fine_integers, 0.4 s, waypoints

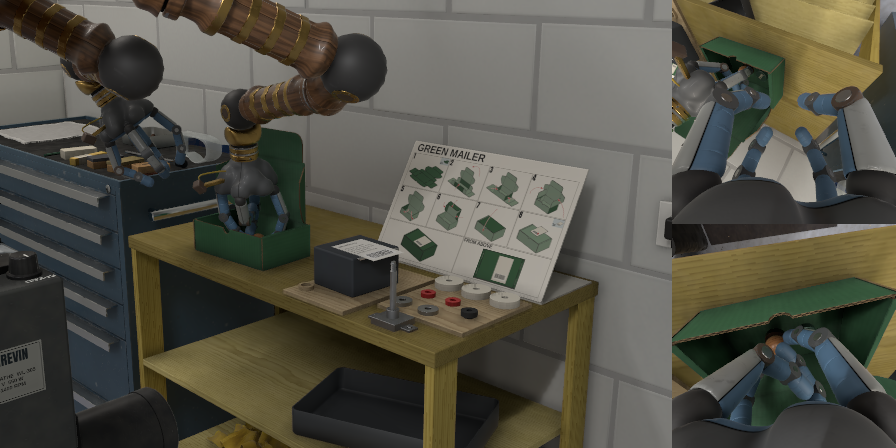R 597 -78 39, 14 7 -99, 87 47 16, 0, tips 0 33 117, 12 0 178, 0 -2 159, -44 0 179. L 543 124 171, 36 -44 -83, -63 54 -56, 60, tips 0 40 179, 40 0 179, 0 -40 179, -40 0 178. Base. Camera -746 -1324 573, 77 58 -27, 60 -80 0
59660,-7828,3876,15613,26262,2058,0,0,3293,11712,1200,-46,17821,-48,-216,15856,-4352,43,17943,54257,12432,17133,-11646,26161,-8545,6009,0,4003,17903,3963,-33,17881,-9,-3965,17863,-3985,-2,17835,0,0,0

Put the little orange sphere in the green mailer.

59667,-7833,3889,15619,26263,2065,22,0,3426,12070,1638,55,17864,-48,-284,15872,-4898,43,17995,54253,12434,17142,-11646,26159,-8545,6010,0,4010,17902,3969,-33,17877,-11,-3983,17864,-3996,-7,17834,5,0,1
